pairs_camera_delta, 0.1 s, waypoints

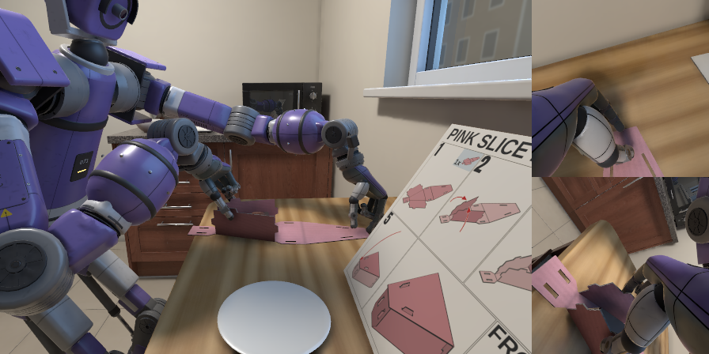R -79 70 693, 51 84 21, 4 -26 96, 41, tips 15 8 124, 15 85 125, 6 43 75, -9 31 73. L 222 111 693, -28 95 -13, -94 -30 -15, 12, tips 15 -27 125, 15 -65 125, 6 -44 74, -9 -31 73. Base. Camera 310, -1 -96 -26

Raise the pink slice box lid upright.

R: position x=+0 y=+0 z=-1 grip=-2 thumb thumb_x=+0 thumb_y=+1 thumb_z=+0 index index_x=+0 index_y=-1 index_z=+0 middle middle_x=+0 middle_y=+0 middle_z=+0 ring ring_x=+0 ring_y=+0 ring_z=+0 | L: position x=-4 y=+0 z=+1 rotation rx=-0.4 ry=+0.0 rz=+0.4 grip=+1 thumb thumb_x=+0 thumb_y=-1 thumb_z=+0 index index_x=+0 index_y=-1 index_z=+0 middle middle_x=+0 middle_y=+0 middle_z=+0 ring ring_x=+0 ring_y=-1 ring_z=-1 | base forward=+0 left=+0 turn_left=+0.0
